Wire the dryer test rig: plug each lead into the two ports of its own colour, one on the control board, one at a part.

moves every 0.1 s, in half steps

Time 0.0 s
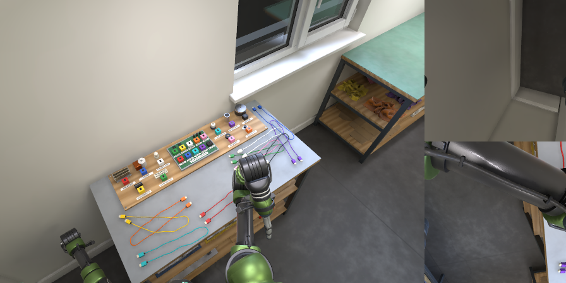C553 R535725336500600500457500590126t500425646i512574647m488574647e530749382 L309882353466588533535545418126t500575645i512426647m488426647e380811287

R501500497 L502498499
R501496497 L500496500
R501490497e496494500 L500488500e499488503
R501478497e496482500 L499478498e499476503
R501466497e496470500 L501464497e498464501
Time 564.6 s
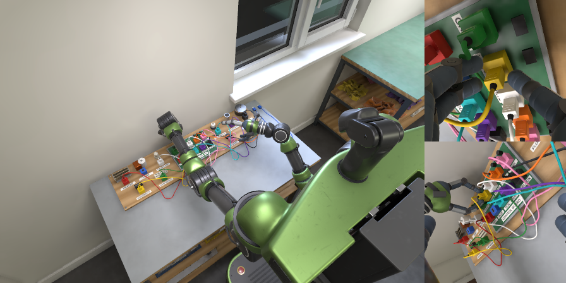C553 R522745451432563537566575492113t500434646i512564647m488564647e615775375 L452783459517598486491515598024t500521646i512480647m488480647e488733375

R541518573525492482500t500510500i500489500m500489500 L496456502
R552522591530488479500t500511500i500488500m500489500 L498448501508500503500i500498500
R561526602535486475500t500511500i500488500m500489500 L502448495519502507500i500499500
R564528607536484474500t500510500i500489500m500489500 L516442483534504511500i500501500
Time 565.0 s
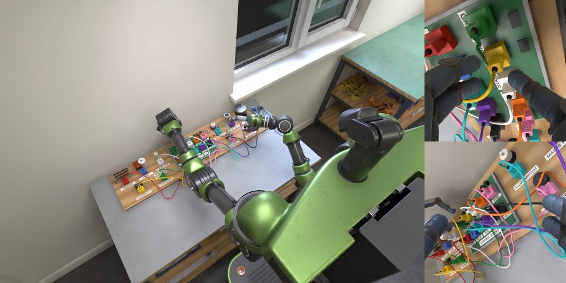C553 R530750467437564544575566510088t500446646i512550647m488552647e613775380 L452775460515599493491509599025t500521646i512478647m488480647e488734374

R567528608536482474500t500510500i500488500m500489500 L534436469546506514500t500504500i500498500m500496500
R566528611537482476500t500510500i500488500m500489500 L557432451554508516500t500512500i500490500m500488500
R566528611536484478500t500511500i500488500m500488500 L575434438557510517500t500520500i500481500m500480500
R566530611536484478500t500511500i500488500m500488500 L586438429560510518500t500525500i500475500m500475500
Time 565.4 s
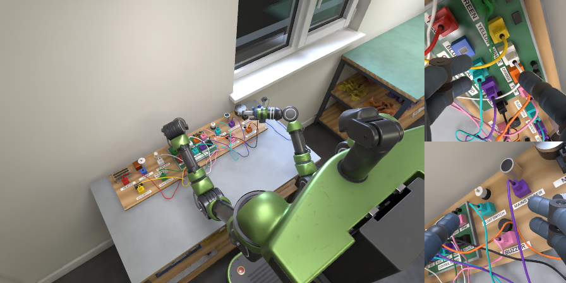C553 R541755486441563551581551531062t500458646i512537647m488539647e612773390 L461764453505597523496477597051t500535646i512466647m488467647e496752360

R565530609536484478500t500511500i500488500m500488500 L591442426559508517500t500527499i500473499m500472499
R567532608537482476500t500512500i500488500m500488500 L592444423557508517500t500528499i500472499m500472499
R567532608539480475500t500513500i500488500m500487500 L593444425554508516500t500528499i500472499m500476500
R567534608540480477500t500512500i500494500m500494500 L593444425554508516500m500483500
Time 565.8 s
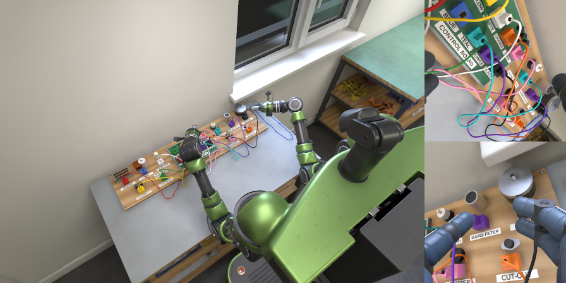C553 R553761505443558558582531549034t500473646i512523647m488525647e613769402 L476754441497585553505447585119t500569646i512432647m488434647e509768340

R565536609538480478500t500507500i500495500m500494500 L589446427552506515500m500489499
R561536610538480478500t500504498i500497499m500496499 L577452435546504514500m500494500
R557538610537482476500t500510496i500491497m500490497 L565460445538504511500m500497500
R548546610539480475500t500501500i500499500m500498500 L549470459528504507500
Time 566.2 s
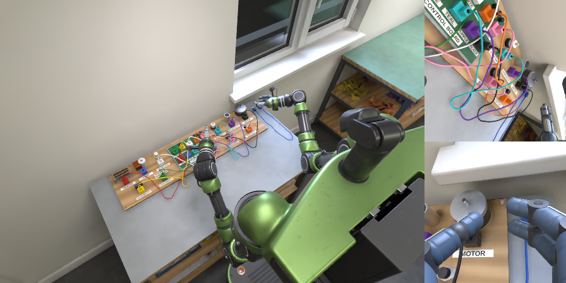C553 R563767524443552564578508563018t500482644i512517645m488518645e615763415 L489746431493568573512428568126t500575645i512426647m488425647e521774320

R539554606541478474500t500499501 L535480470520502504500
R527556585540476477500 L520488482
R515552559534474479500 L510494489505500502500
R505542533528478485500
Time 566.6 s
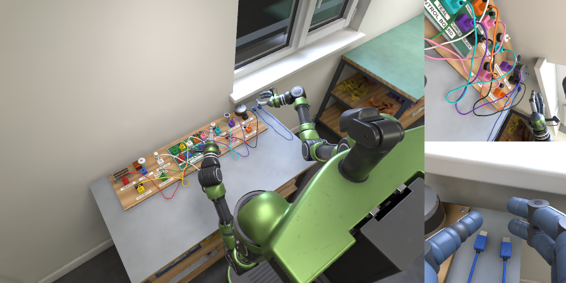C553 R567777539440545566567484572023t500479645i512519647m488519647e617755427 L492744429492563578513424563126t500575645i512426647m488426647e525775313

R501532517521482488500
R498518505513490494500
L499500498
R499500498502498499500
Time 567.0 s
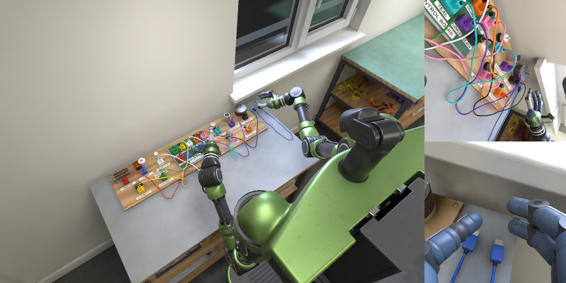C553 R567780540437542565562476575023t500479645i512519647m488519647e617753430 L492744429492563578514424563126t500575645i512426647m488426647e525775313

hold
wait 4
R498494496 L498500496
hold
hold
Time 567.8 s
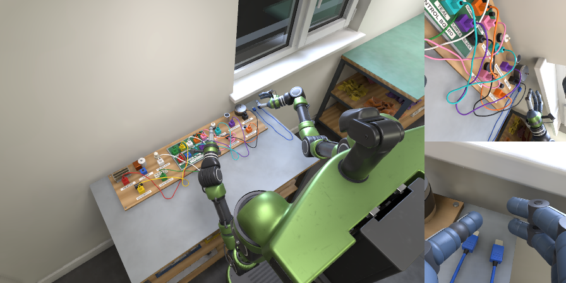C553 R567780540437542565562476575023t500479645i512519647m488519647e617753430 L492744429492563578514424563126t500575645i512426647m488426647e525775313

hold
R509522500500498500500
R515546504500494500500 L499498498
R522564505500490500500
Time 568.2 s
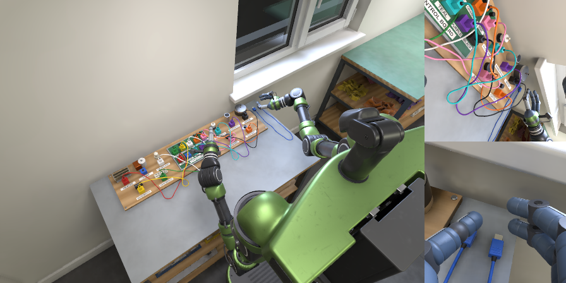C553 R568784541436542564560476576023t500479645i512519647m488519647e617752431 L492744429492563578514424563126t500575645i512426647m488426647e525775313

R522566505500490500500
R516558501
R508546498
R501532497
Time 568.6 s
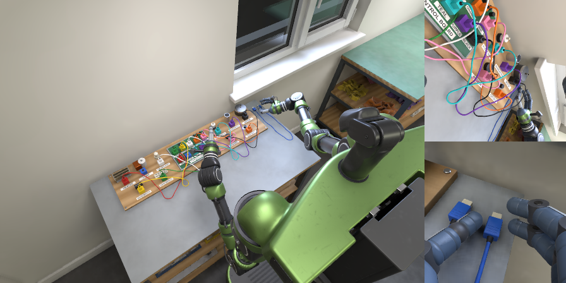C553 R571794541433542561557476578023t500479645i512519647m488519647e619747436 L492744429492563578514424563126t500575645i512426647m488426647e525775313

R499524498
R499514498
R501508497
hold
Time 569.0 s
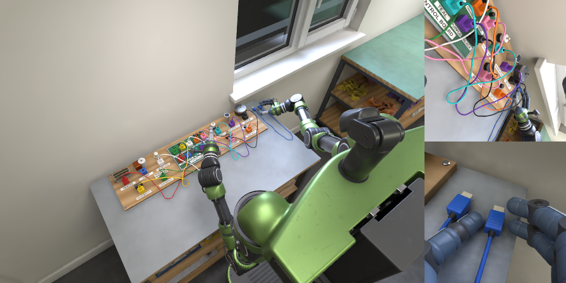C553 R571797542433542562557476578023t500479645i512519647m488519647e619746437 L492744429492562578514424563126t500575645i512426647m488426647e525775313

hold
hold
Rt500504500i500496500m500495500
Ri500495500
Rt500505500i500495500m500494500
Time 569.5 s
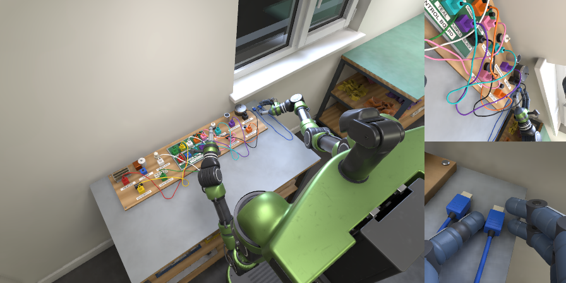C553 R571797542433542562557476578019t500482645i512517647m488519647e619746438 L492744429492563578514424563126t500575645i512426647m488426647e525775313

Rt500505500i500495500m500493499
Rt500505500i500495500m500493499
Rt500505500i500495500m500492499
Rt500505500i500495500
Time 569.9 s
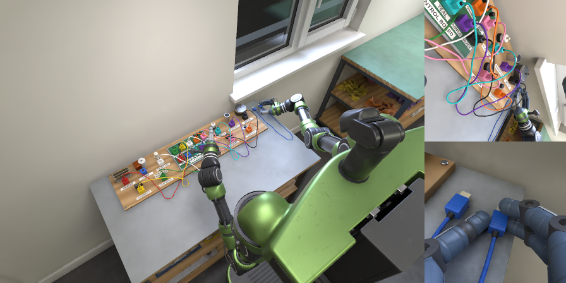C553 R571797542434542562557475578010t500487645i512511647m488517648e619746438 L492744429492563578514424563126t500575645i512426647m488426647e525775313

R497504495t500499500i500495500m500497499
Rt500499500i500495500
Rt500508497i500495498m500490497
Rt500524488i500485492m500478491
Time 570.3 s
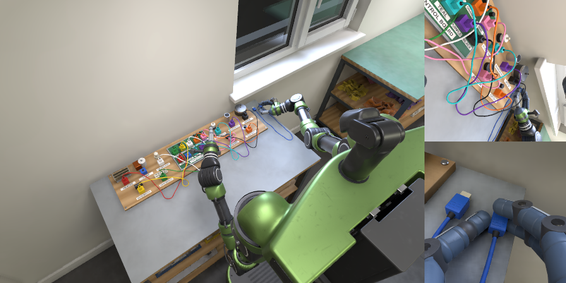C553 R571797542434542562557475578006t500488645i512506647m488517648e619746437 L492744429492563578514424563126t500575645i512426647m488426647e525775313

Rt500534477i500476484m500467483
Rt500533476i500476484m500462479
Rt500529479i500480487m500461478
Rt500527482i500482489m500460478
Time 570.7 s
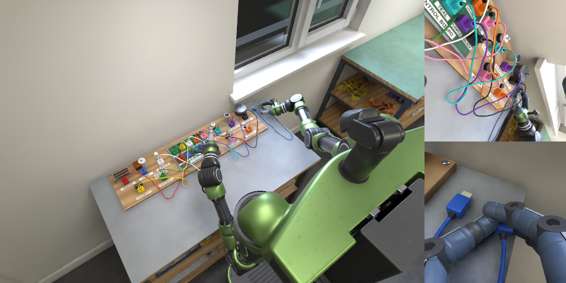C553 R571797542434542562557475578000t500496641i512497641m488518648e619746437 L492744429492562578514424563126t500575645i512426647m488426647e525775313

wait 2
R504486494499496503500
R510464489502490504500
R519430480505486506500
R527404472508482507500t500522487i500486491m500463480
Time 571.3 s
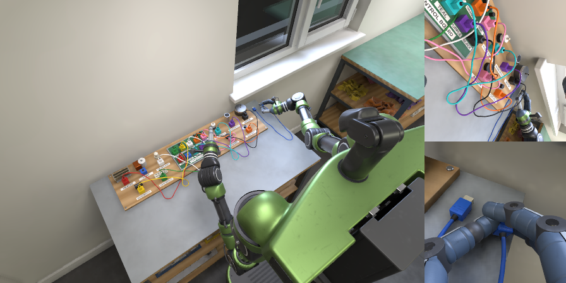C553 R572792540430541559554476580000t500496641i512497642m488518648e620747436 L492744429492563578514424563126t500575645i512426647m488426647e525775313

R533388462511480508500t500517491i500490494m500467483
R535380461513482509500t500512495i500494497m500471487
R533378462515486508500t500516492i500492495m500469485
R529376464515490508500t500520489i500488493m500466483
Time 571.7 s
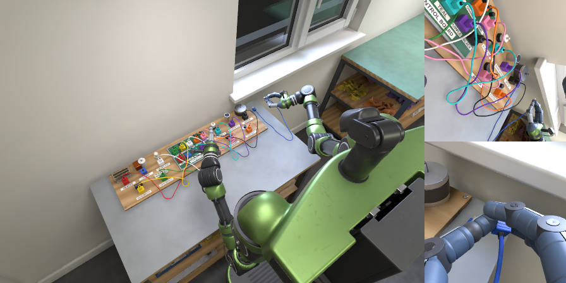C553 R578773534423533555548473584000t500494643i512498642m488518648e624751432 L492744429492563578514424563126t500575645i512426647m488426647e525775313

R523372469517494508500t500524485i500486491m500464481
R516370473518498509500t500527482i500483489m500462478
R510368480520502510500t500528481i500483488m500460477
R505368482520504510500m500460476
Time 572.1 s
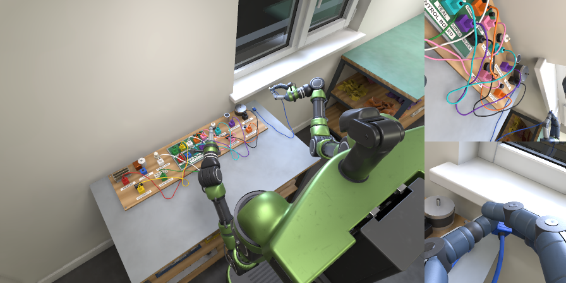C553 R581751530421524556548467581000t500495642i512497641m488518648e626753430 L492744429492563578514424563126t500575645i512426647m488426647e525775313

R499368485520502510500t500527482
R498366486519502508500t500525484i500485490m500461477
R496366486519500508500t500520489i500489494m500465481
R495366485520498506500t500515493i500493496m500469484
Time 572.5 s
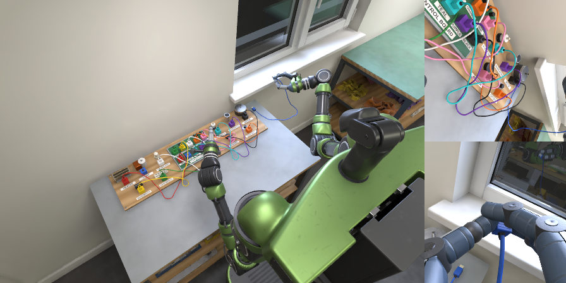C553 R581729528421514560551460576000t500495642i512496641m488518648e626752431 L492744429492563578514424563126t500575645i512426647m488426647e525775313

R495366485520496506500t500509497i500497499m500473488
R495366485520498504500t500509497i500498498m500475488
R493366486519498507500
R493368486519498507500
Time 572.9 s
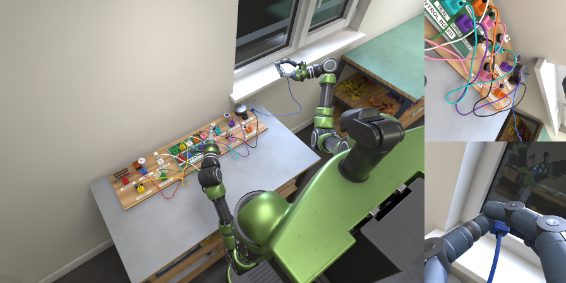C553 R580706526420505560551453572000t500492644i512498642m488517648e627746437 L492744429492563578514424563126t500575645i512426647m488426647e525775313

R492368484517498508500
R492368484517500508500
R490366485519500507500
R490366485518498505500
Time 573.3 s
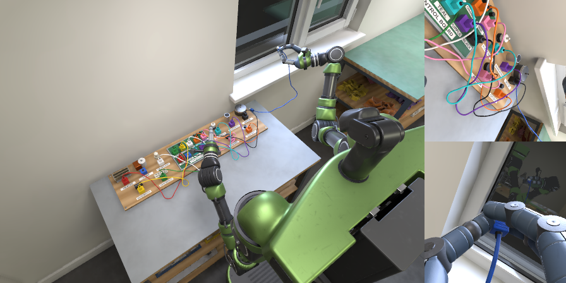C553 R579684524419496559552448568000t500492644i512498642m488516648e627739443 L492744429492563578514424563126t500575645i512426647m488426647e525775313

R492366484520498504500
R492366484520498504500
R491366482520500504500
R491368482518500505500
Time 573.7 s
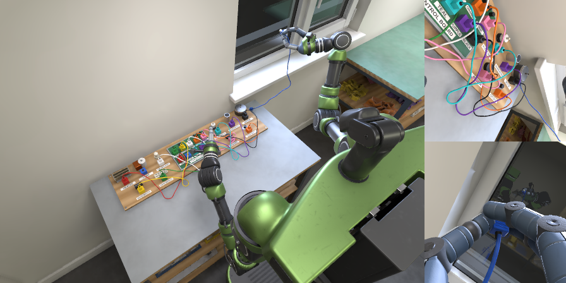C553 R578661522419488557553442562000t500492644i512498642m488516648e628728451 L492744429492563578514424563126t500575645i512426647m488426647e525775313

R491380482516500506500
R494396483513500505500
R496418486511500504500
R498438486508500503500
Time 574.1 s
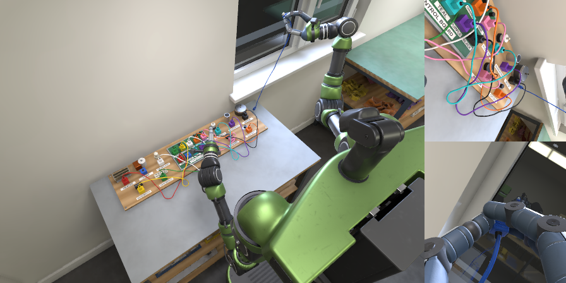C553 R577643520419481556554439557000t500492644i512498642m488516648e628717456 L492744429492563578514424563126t500575645i512426647m488426647e525775313

R505460473505498502500
R516474455
R529480426501496502500
R541482403500494500500
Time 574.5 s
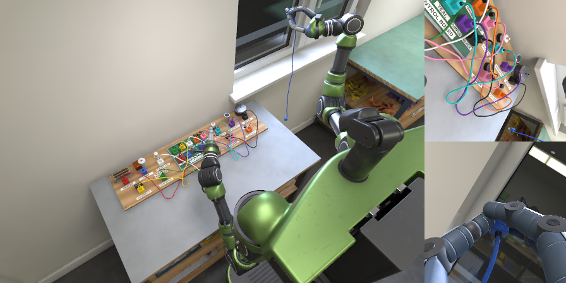C553 R579637514419479555554438557000t500492644i512498642m488516648e630715456 L492744429492563578514424563126t500575645i512426647m488426647e525775313

R548480387500494500500
R550478377500492500500t500516492i500494497m500473487
R552478371500492500500t500519490i500491495m500470485
R552478371500492500500t500523487i500489493m500467482
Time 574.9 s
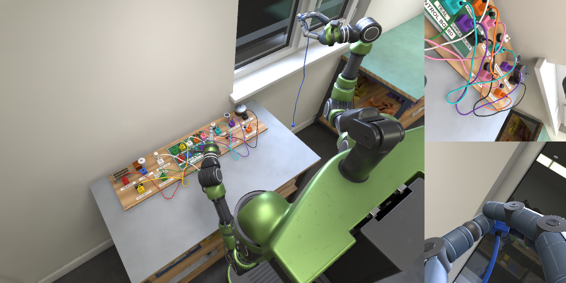C553 R587634494417479552552438559000t500493644i512497642m488517648e638718454 L492744429492563578514424563126t500575645i512426647m488426647e525775313

R552478371499492498500t500526484i500487491m500465480
R550478372t500528481i500485489m500462477
R546480381501494497500t500529480i500484489m500461476
R539484395502494499500t500529481
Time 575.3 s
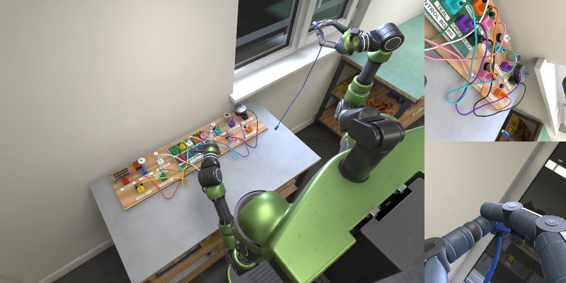C553 R596631474416480550550438561000t500494643i512495640m488517648e650716451 L492744429492563578514424563126t500575645i512426647m488426647e525775313

R530486417500494500500t500528482i500485490
R522490439
R513494463
R506496480t500523487i500489493m500463479
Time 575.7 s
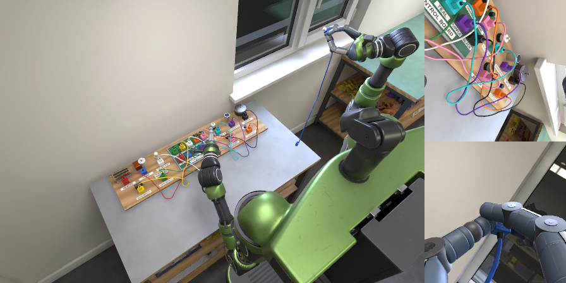C553 R601629462414480548549438562000t500494643i512495640m488517648e658715448 L492744429492563578514424563126t500575645i512426647m488426647e525775313

Rt500518491i500493496m500467482
Rt500512495i500497498m500471485
Rt500509497i500499500m500475488
hold
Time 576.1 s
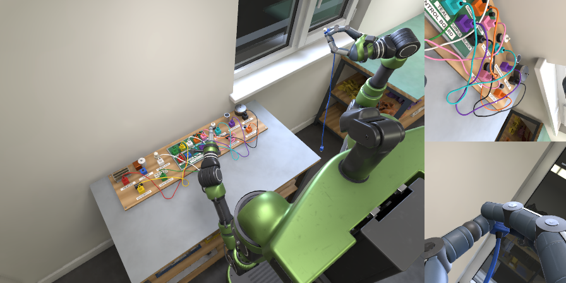C553 R601629462414480548549438562000t500492644i512496641m488516647e659715448 L492744429492563578514424563126t500575645i512426647m488426647e525775313

hold
hold
hold
Rt500512495
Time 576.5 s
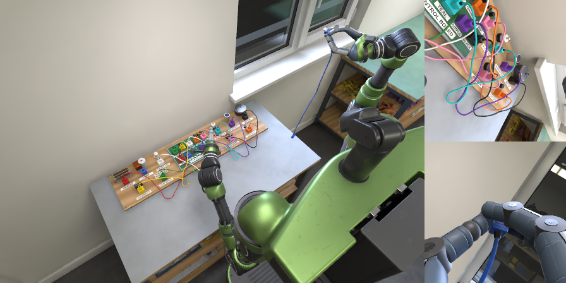C553 R601629462414480547549438562000t500491645i512497642m488516647e659715448 L492744429492563578514424563126t500575645i512426647m488426647e525775313

hold
hold
hold
hold
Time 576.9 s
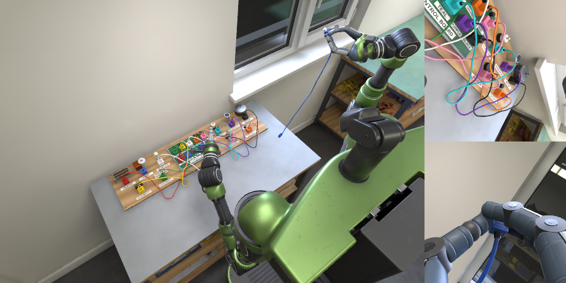C553 R601629462414480547549438562000t500491645i512497642m488516647e659715448 L492744429492563578514424563126t500575645i512426647m488426647e525775313

hold
hold
hold
hold
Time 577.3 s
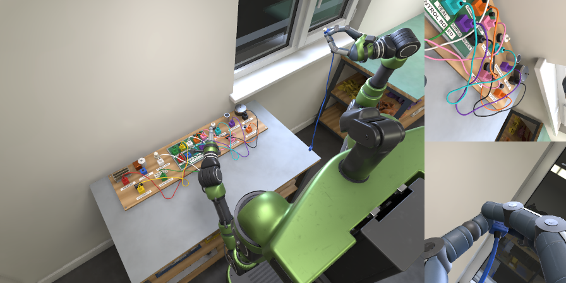C553 R601629462414480547549438562000t500491645i512497642m488516647e659715448 L492744429492563578514424563126t500575645i512426647m488426647e525775313

hold
hold
hold
hold
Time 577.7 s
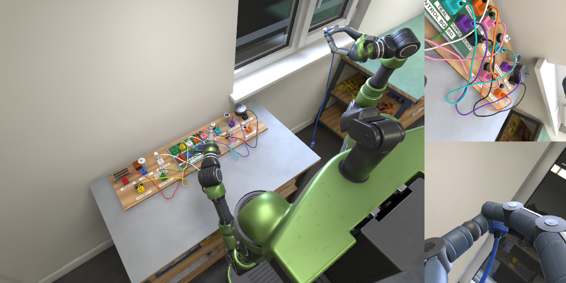C553 R601629462414480547549438562000t500491645i512497642m488516647e659715448 L492744429492563578514424563126t500575645i512426647m488426647e525775313

hold
hold
hold
hold
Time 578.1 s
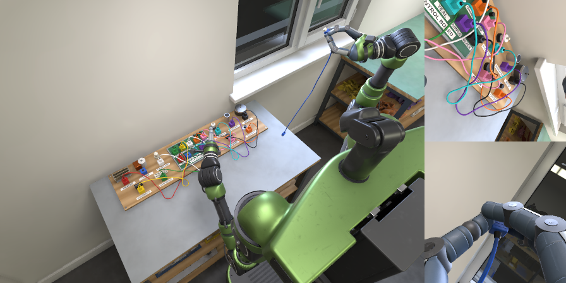C553 R601629462414480547549438562000t500491645i512497642m488516647e659715448 L492744429492563578514424563126t500575645i512426647m488426647e525775313

hold
hold
hold
hold
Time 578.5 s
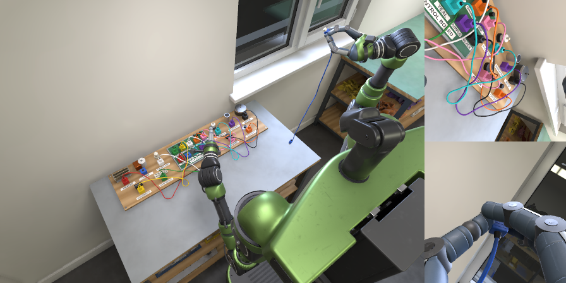C553 R601629462414480547549438562000t500491645i512497642m488516647e659715448 L492744429492563578514424563126t500575645i512426647m488426647e525775313

hold
hold
hold
hold
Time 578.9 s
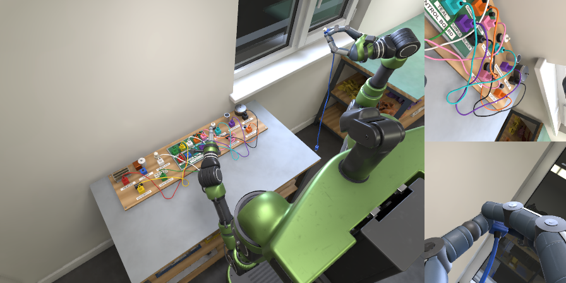C553 R601629462414480547549438562000t500491645i512497642m488516647e659715448 L492744429492563578514424563126t500575645i512426647m488426647e525775313

hold
hold
hold
hold
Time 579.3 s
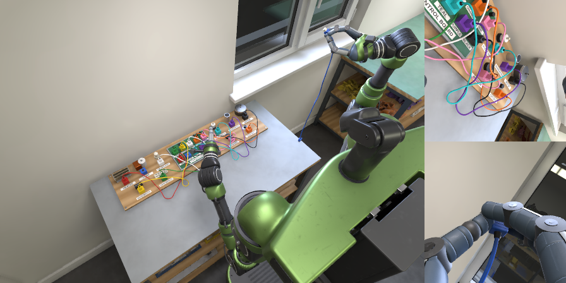C553 R601629462414480547549438562000t500491645i512497642m488516647e659715448 L492744429492563578514424563126t500575645i512426647m488426647e525775313

hold
hold
hold
hold
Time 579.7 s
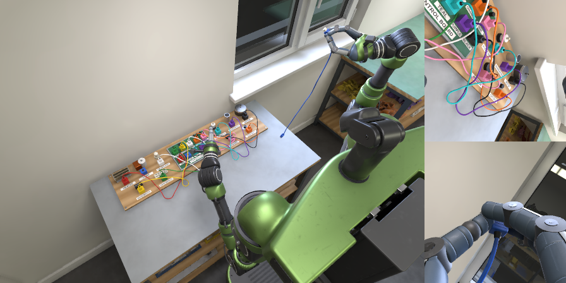C553 R601629462414480547549438562000t500491645i512497642m488516647e659715448 L492744429492563578514424563126t500575645i512426647m488426647e525775313

hold
hold
hold
hold
